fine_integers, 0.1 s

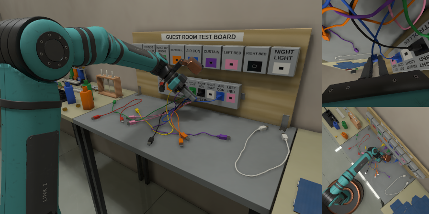R 766 254 124, 48 -56 -68, 76 65 0, 16. Camera 208 -393 446, 47 79 -39, 85 -53 -5
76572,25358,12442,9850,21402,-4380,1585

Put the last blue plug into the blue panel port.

75945,25646,15977,7514,22081,-3240,0
